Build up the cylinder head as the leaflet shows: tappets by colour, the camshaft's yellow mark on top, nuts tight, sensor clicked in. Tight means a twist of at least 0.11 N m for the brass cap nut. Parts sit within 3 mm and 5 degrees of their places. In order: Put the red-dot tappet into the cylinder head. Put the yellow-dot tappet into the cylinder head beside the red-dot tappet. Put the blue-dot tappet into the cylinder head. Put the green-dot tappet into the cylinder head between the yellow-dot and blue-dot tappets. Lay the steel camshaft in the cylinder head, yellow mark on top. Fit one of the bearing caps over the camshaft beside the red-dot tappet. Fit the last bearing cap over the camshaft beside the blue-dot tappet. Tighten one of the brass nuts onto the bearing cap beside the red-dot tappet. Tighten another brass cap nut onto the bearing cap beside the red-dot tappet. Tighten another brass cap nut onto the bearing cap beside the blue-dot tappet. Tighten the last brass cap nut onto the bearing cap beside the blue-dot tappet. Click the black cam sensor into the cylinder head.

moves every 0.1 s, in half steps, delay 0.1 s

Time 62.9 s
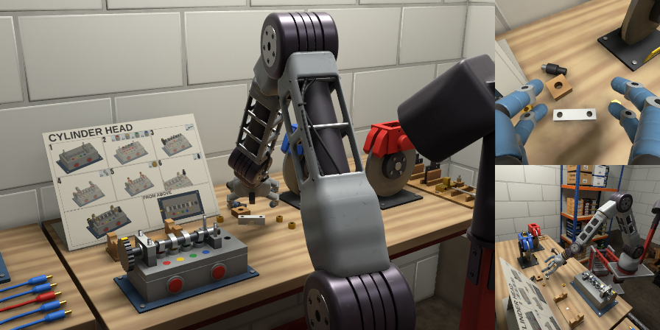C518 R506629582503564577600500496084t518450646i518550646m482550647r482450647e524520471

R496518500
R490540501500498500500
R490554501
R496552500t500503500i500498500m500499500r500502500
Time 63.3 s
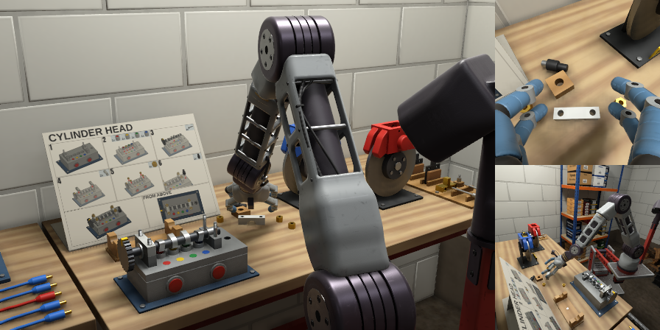C518 R504636582503564577600500497084t518450646i518550646m482550647r482450647e522523475

R498534499t500506500i500495500m500495500r500505500
Ri500494500r500505500
R500502500i500494500m500495500r500505500
Ri500495500m500495500r500505500
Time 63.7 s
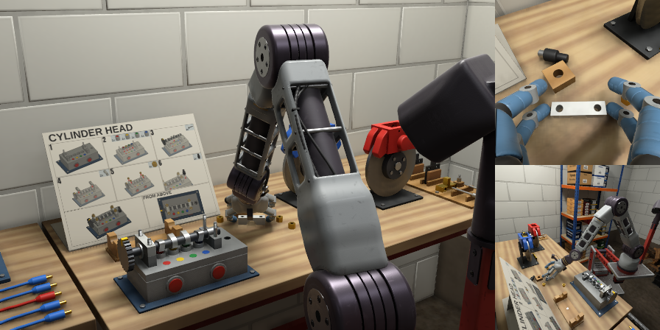C518 R504640582503564577600500497073t518456646i518544646m482545647r482455646e521525478

Rt500501500
Rt500502500i500496500m500497500r500503500
Rt500510500i500485499m500485499r500515499
R500498500t500518497i500474495m500473495r500527495
R500480500t500499500i500504500m500499500r500501500
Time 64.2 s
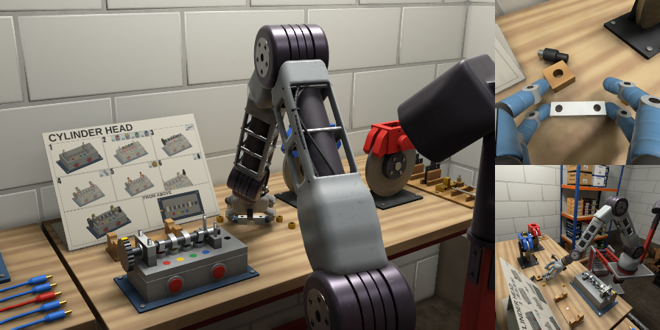C518 R504640582503564577600500497054t518463646i518533646m482542647r482459647e521525478

R500454500500498500500
R500418500499486497500
R500398500497474496500m500498500
R500408500498472495500
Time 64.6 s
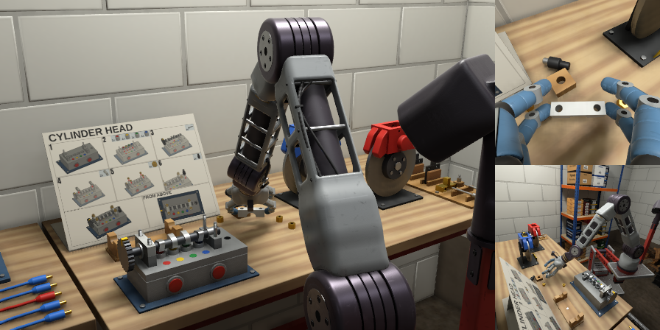C518 R504629582499564576600498503065t518459646i518540646m482543647r482457647e525518469

R497440498498476495500m500497500
R497462498498480495500r500502500
R497464498497482496500m500496500r500503500
R497464498497482496500
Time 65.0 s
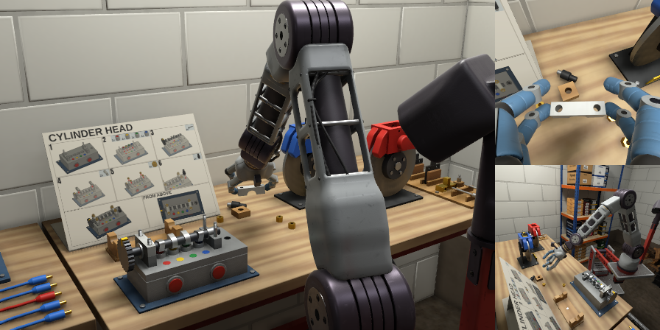C518 R504617581489566575598495520066t518459646i518541646m482543647r482457647e529514463

R499464497497484496500
R500466496497482494500m500496499
R490460476496468491500r500504499
R480454454492448486500m500496499
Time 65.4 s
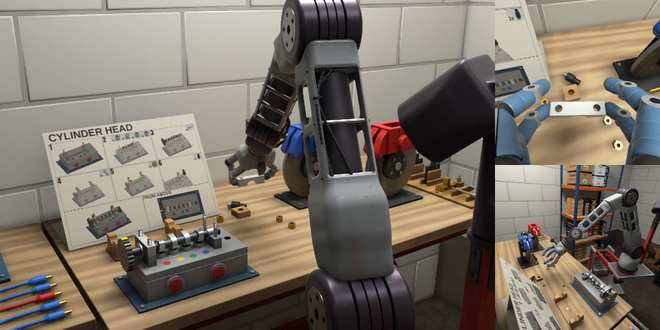C518 R503610580482568571594491532066t518459646i518541646m482542646r482457647e532512458

R470454435491434488500r500505500
R466474422487424486500m500495500
R463492411484418487500
R463500406485414490500
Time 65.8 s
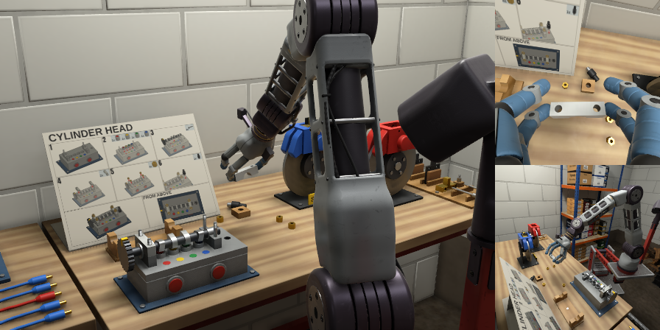C518 R496602566460575552569487572066t518459646i518541646m482542646r482457647e536508451

R464502404487414495500r500506500
R467500404490414501500
R466502401489414508500m500495500
R467502399488414514500
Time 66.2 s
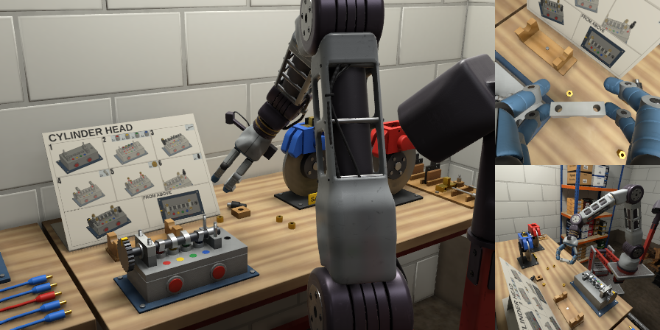C518 R489602545441579517516491598066t518459646i518541646m482542646r482458647e537509452

R466504396488416518500m500494500r500506499
R466504392487420523500
R468508400486432522500r500507499
R477516426487454516500
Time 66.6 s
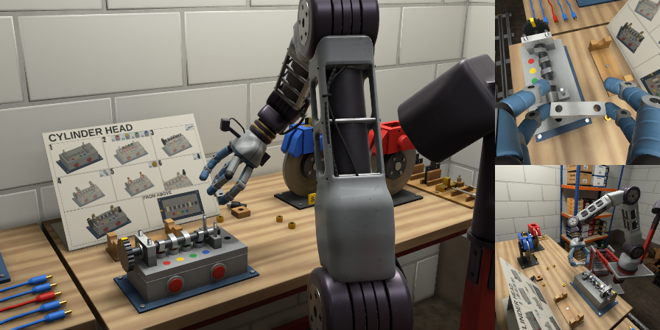C518 R482602523433570475462497592066t518459646i518541646m482542647r482458646e535511458

R484518455489476508500m500493500
R494514478494490503500r500507500
hold
R500502500m500492500
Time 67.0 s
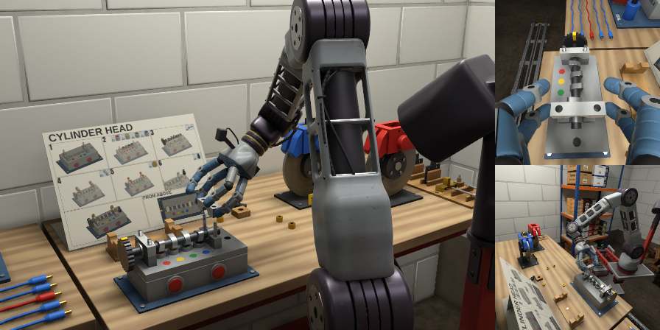C518 R480605514435564460448499585066t518459646i518541646m482542647r482458646e534512460

hold
hold
hold
R504508497498500499500m500492499
R505518496
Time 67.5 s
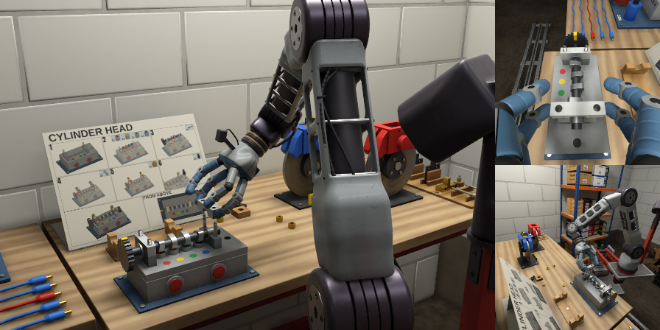C518 R480605514435564460448500585066t518459646i518541646m482542647r482458647e534513461

R504522497
R501522498m500492499r500508499
R500526500
R501532498
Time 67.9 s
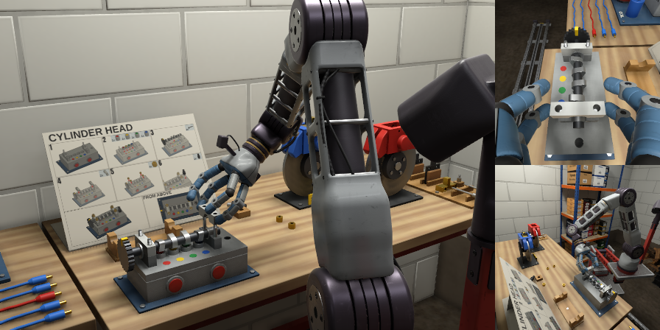C518 R480609514435564460448500585066t518459646i518541646m482542647r482458647e534514463

R501532498r500508499
R501532498r500508500
R500522500m500491499r500508500
Rm500490499
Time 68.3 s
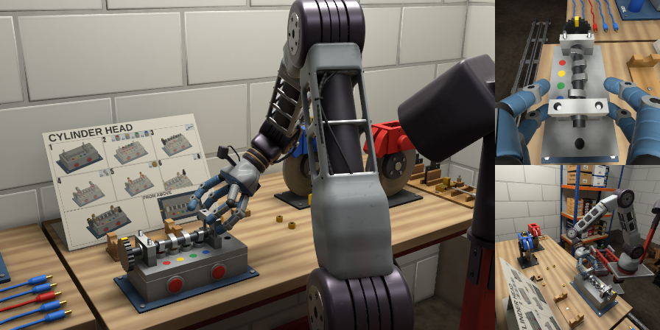C518 R480615513435564460448500585066t518459646i518541646m482541646r482461646e533515466

Rm500495500
Rr500501500
Rm500498500r500499500
Rm500498500r500498500
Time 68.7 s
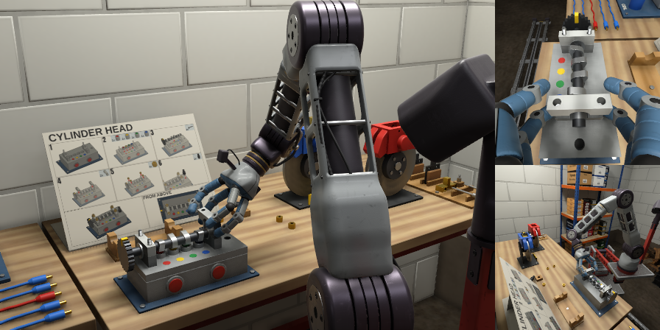C518 R480616514435564460448500585066t518459646i518541646m482537646r482465646e533515466

Rt500497500i500504500m500503500r500494500
Rt500493500i500507500m500508500r500489500
Rt500492500i500508500m500512500r500488500
Rm500510500r500491500
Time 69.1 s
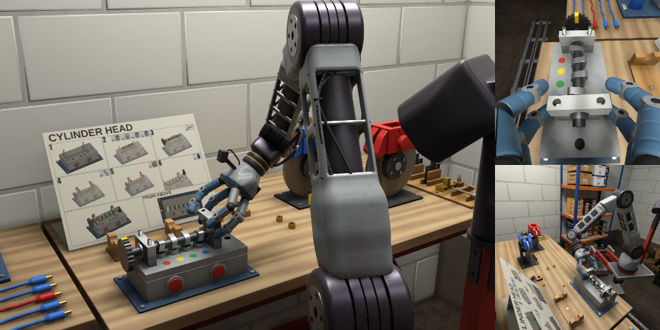C518 R480616513435564460448500585076t518454646i518545646m482542646r482457647e533515466

Rm500506500
hold
hold
hold
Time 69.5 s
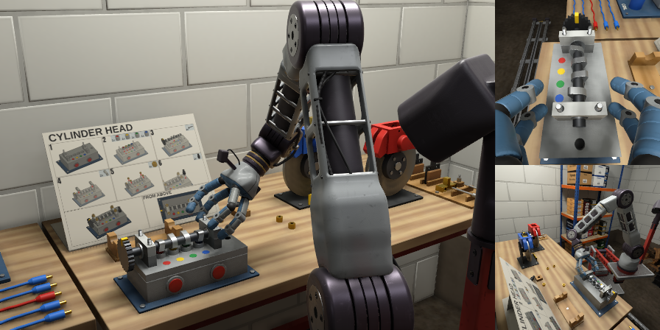C518 R480616513435564460448500585083t518450646i518549646m482550647r482450647e533515466

hold
R501480510
R502462526502498497500t500503500i500497500m500498500r500502500
R505456565514490478500t500507500i500494500m500495500r500505500
R506466597528482458500t500510500i500491500m500491500r500509500
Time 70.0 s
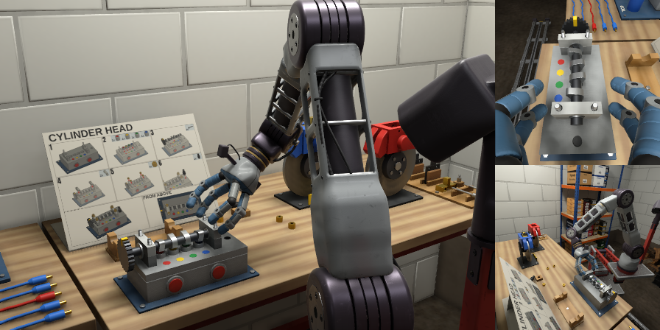C518 R481611517437566460447501585080t518452646i518548646m482549647r482451647e533515466

R504474612541476443500t500510500i500489500m500489500r500511500
R503482609550474439500i500489500m500489500r500511500
R501488601556472437500t500507500i500489500m500489500r500511500
R499500593559470439500t500508500i500489500m500489500r500511500
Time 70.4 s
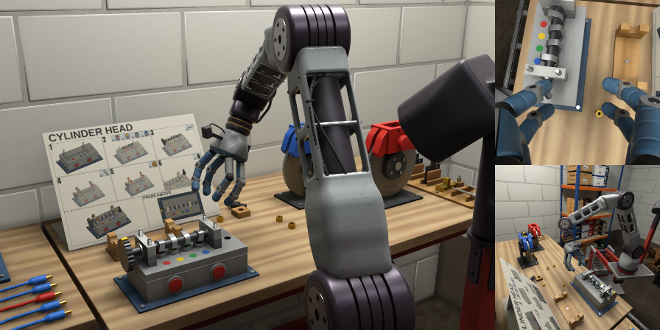C518 R483607539474593476434500575057t518463646i518535646m482537647r482463647e524518468

R497526576563472441500t500510500i500488500m500488500r500512500
R496554557565472445500t500511500i500495500m500494500r500506500
R492578530561474452500t500505500i500496500m500495500r500505500
R492592507556476460500t500504500i500497500m500496500r500504500
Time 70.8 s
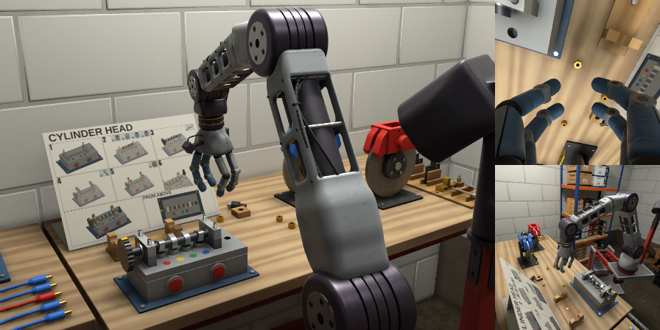C518 R484614555513598517420500561033t518475646i518525646m482526647r482475647e515518465

R492590493540482474500t500508497i500486496m500486496r500514496
R493576492521488487500t500501500i500499500m500499500r500501500
R497550496t500504499i500494498m500493498r500507498
Rt500497502i500505502m500505502r500495502
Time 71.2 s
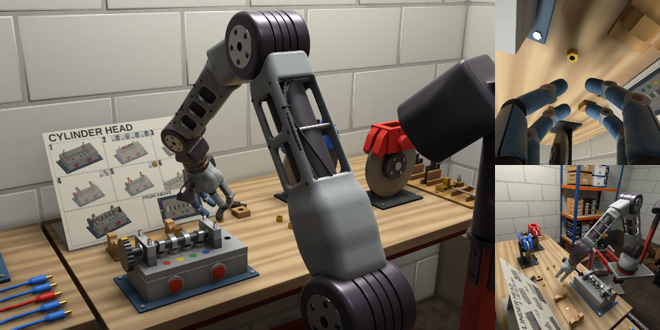C518 R483629556525588541415500552022t518480645i518518645m482518645r482482645e509520465

hold
hold
R501504498
R505522498500502500500
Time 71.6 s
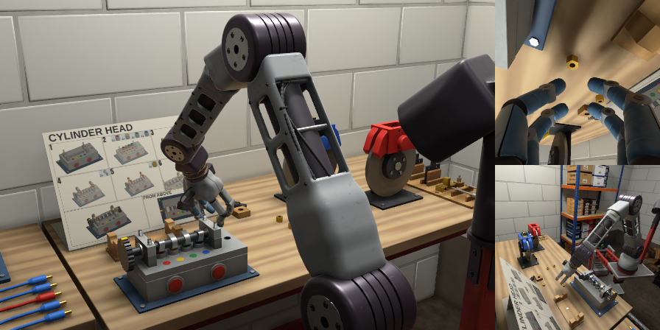C518 R483631555525587541414500552027t518478647i518521646m482522647r482479647e509520465

R511542497
R511552497500502500500
R505548498t500503500i500499500m500498500r500502500
R500532500t500506500i500495500m500495500r500505500
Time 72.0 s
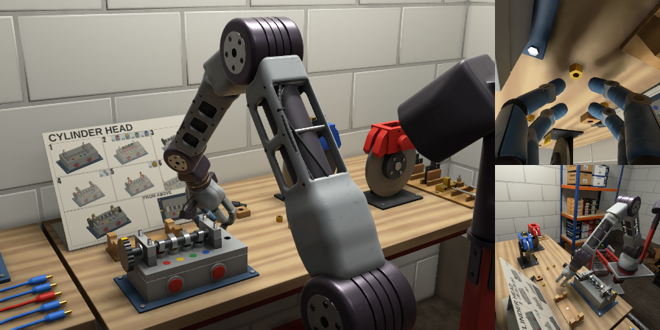C518 R484639555526587541415500553027t518478647i518521646m482522647r482478647e507523469

Rt500506500m500495500r500505500
Rt500505500i500495500m500495500r500505500
Rt500502499i500499499m500498499r500502499
Rt501515494i500481492m500480492r500519492
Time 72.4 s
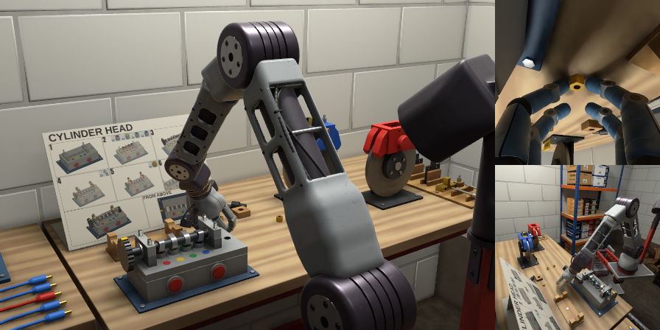C518 R484641555526587541415500553017t518484647i518517646m482516647r482484647e507524469

R500498500t501519491i500475488m500474488r500526488
R500478500t500518492i500475489m500478489r500522489
R500452500500498500500t500515493i500479491m500488494r500513494
R499416502502480501500t500508497i500488496m500497499r500503499
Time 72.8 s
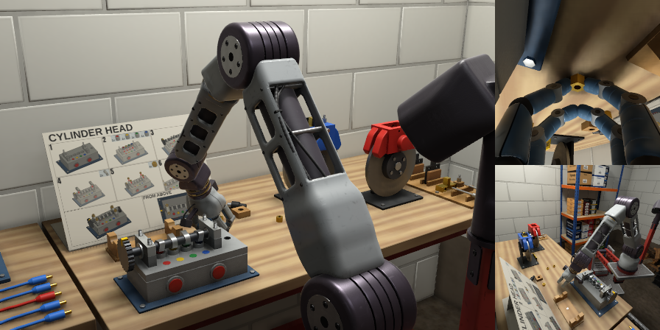C518 R484639555526587541415500553011t518487646i518514645m482505642r482495642e508522467

R497392501502462501500t500506498i500492498m500501501r500500501
R497376498502442501500t500505499i500493498m500501501r500499501
R492380493500432500500t500505498
R482394470501424498500t500504498i500494498m500501500r500498500
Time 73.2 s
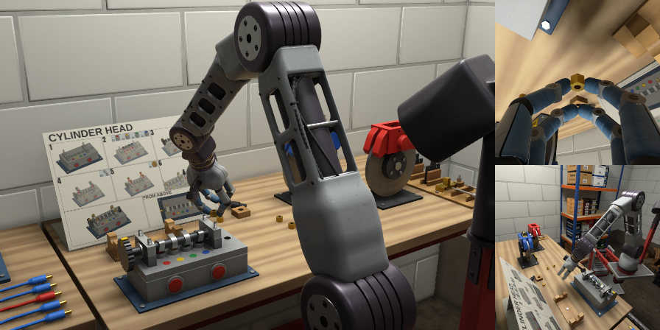C518 R483617555512587547403500526013t518486647i518515646m482507644r482493644e519512454

R468418446501420498500i500495498m500502500
R459450422503420499500t500503499m500502501r500498501
R454478413500420500500t500505498i501493497m500499500r500501500
R453496408501422498500t500509496i501487495m500494497r500506497
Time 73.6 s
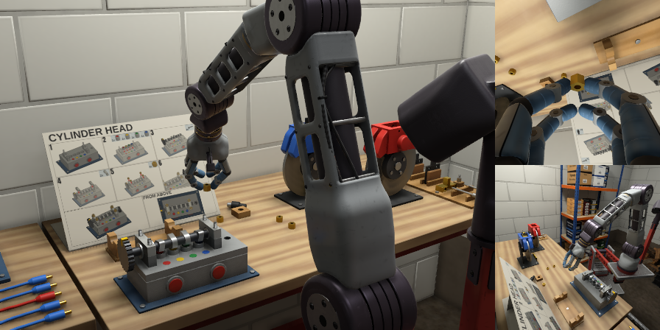C518 R476603543486587547404500472013t518486646i518515646m482509644r482491644e528505438

R455500411501424498500t500510496i501487495m500493497r500508497
R454502406500424500500i501486495m500494497
R451502399498420499500t500510496i501485494m500494497r500506497
R447502393498418499500i501486495m500494498r500505498
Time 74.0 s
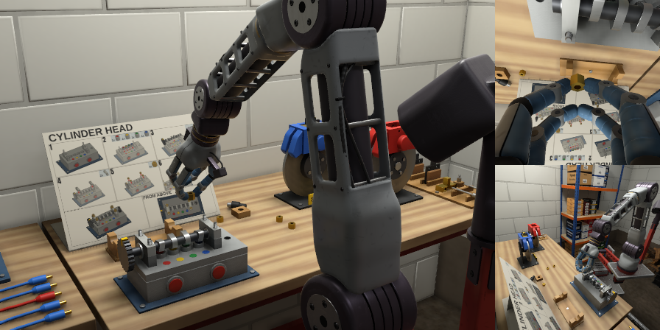C518 R466602523464587534432500427012t518486646i518514646m482507643r482494643e532503430

R446502392498420499500t500509497i501487495m500495498
R448502391498430499500
R447506393500438500500t500508497i501488496m500496499r500503499
R459514413500456500500t500507498i501490497m500498500r500501500
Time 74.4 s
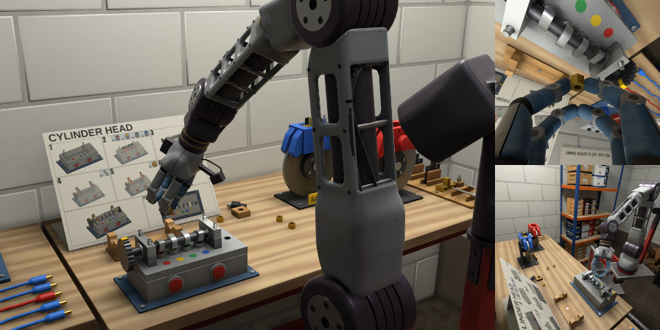C518 R455603501453587512477501403012t518486646i518515646m482506643r482494643e533503425

R473522442498474499500t500506498i501492497m500500501r500499500
R489520471498488499500t500504499i501494498m500502501r500498501
Rt500503499i501496499m500503501r500497501
R498502499i501497499m500504501r500496501
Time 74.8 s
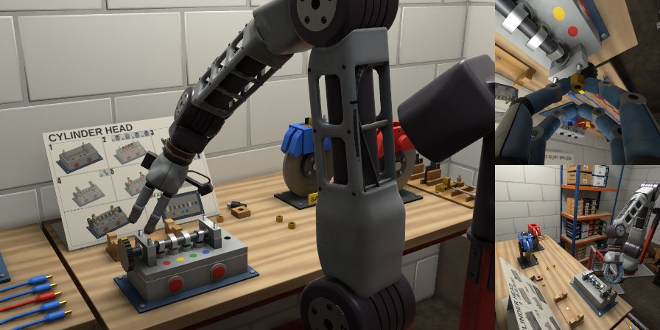C518 R450606490452588504494501400013t518486647i518515646m482508645r482492644e533503425

Rt500502499i502497499m500504501r500496501
R500500500i501498499
R500502500i501497499
R497510501t500504499i501495499m500499500r500501500
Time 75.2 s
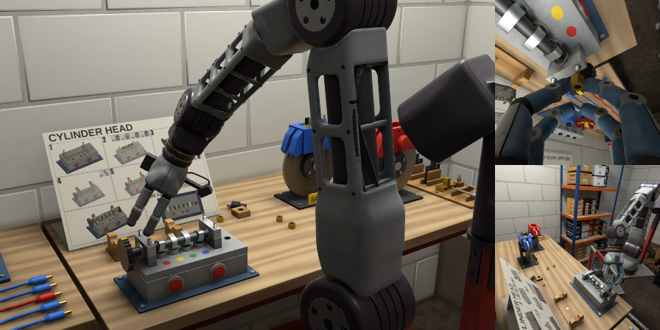C518 R450606490452588503494501400014t518486647i518516646m482512646r482488645e532503425

R493518501i501494498m500498499
R496522500i501494498r500502500
R498520499t500506497i501491496m500495498r500505498
R500516500t500511495i501484493m500489495r500512495
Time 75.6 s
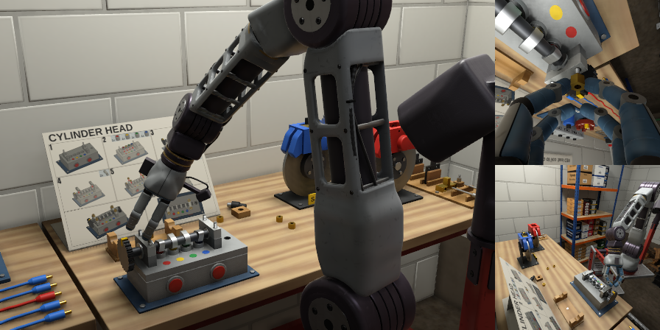C518 R449610490452588503494500400013t518486647i518515646m482510645r482490645e531503427

R500512500t500517492i501476489m500482491r500518491
Ri501477489
Ri501477489m500486493
R501500498i502477490
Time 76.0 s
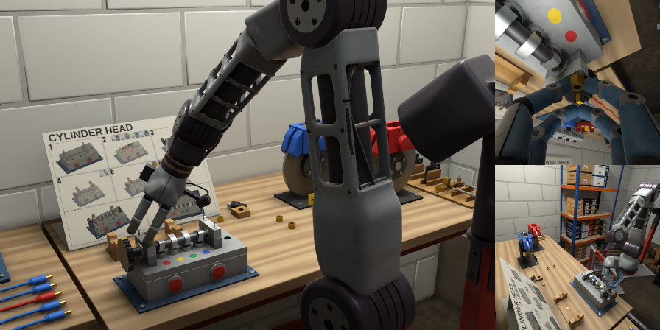C518 R449612490452587503494501400011t518487646i518514646m482506643r482495643e530503428

Ri502477490
Ri502477490
R502500501500520500500t500519491i502474487m500483491r500517491
R501500503499548502500t500523488i502470483m500478487r500522487
R500500504499560502500t500526486i502465479m500474484r500526483
R503500504500556500500t500529483i502462475m500471480r500530479
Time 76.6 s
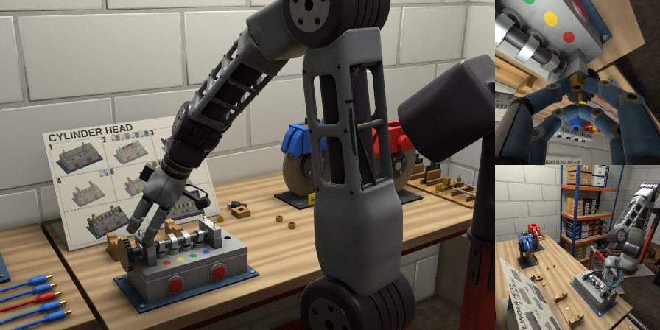C518 R449612491453587513474500403011t518487646i518513646m482505643r482495643e532503425

R503500504500550500500t500532480i501458471m500467476r500533475
R503500504499546502500t500529483i502461475m500471480r500530479
R502500501499544502500t500530482i502460473m500470478r500531478
R502500501498546499500t500528484i502462475m500471480r500529480
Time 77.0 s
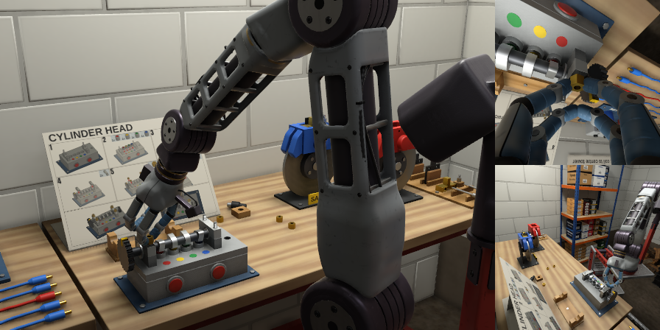C518 R450612492460587528443500418010t518487646i518514646m482505642r482495643e532502422

R502500501498546499500t500526486i502465479m500474484r500526483
R502500501497548501500t501528484i502462476m500471481r500529480
R502500501499548502500t501531481i501458471m500468476r500533476
R502500501500548500500t501533479i501456468m500465473r500535473
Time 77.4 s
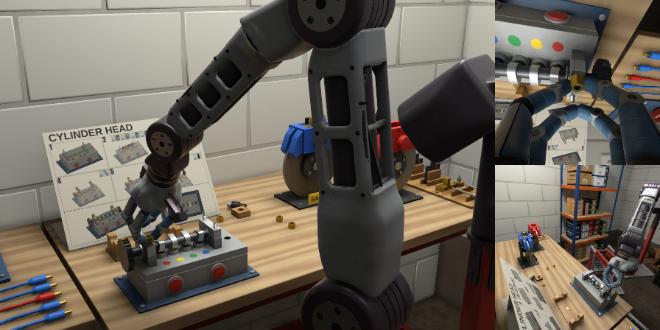C518 R451612493471588539420500440010t518487646i518513646m482505643r482495643e531503422

R502500501500550500500t500533479i501456468
R503502502498564499500i501456468
R506502501498582499500i501456468m500466474
R506502501498596499500i501456468
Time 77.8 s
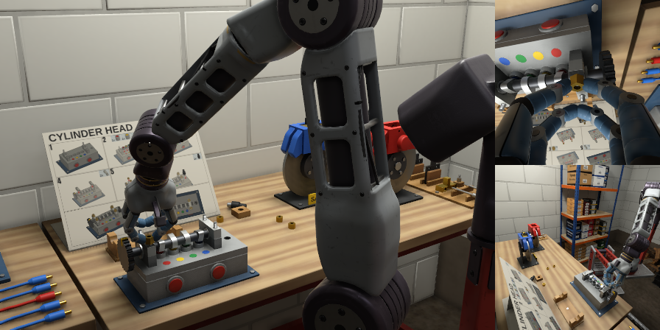C518 R452612494489587547403500476010t518487646i518513645m482504642r482495643e525504424

R507502499498610499500i501456468
R508502498498620499500i501456468
R509502496500626500500i501456468
R508502493500628500500i501456468
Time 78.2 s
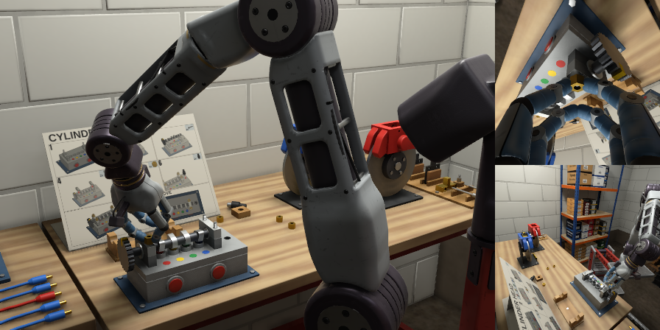C518 R454612494524587542413500550010t518487646i518513645m482505642r482495643e510508431

R507502492498628499500i501456468
R505502491498628499500i501456468
R505502491498628499500i501456468
R503502490498628499500i501456468
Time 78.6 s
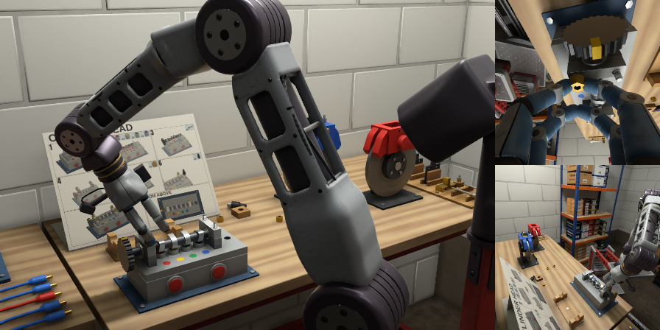C518 R456612491548587509484499599010t518488646i518513645m482505642r482495643e498515443

R500502491497628501500i501456468
R499502490497628501500i501456468
R498502492498628499500i501456468
R495502493498628499500i501456468
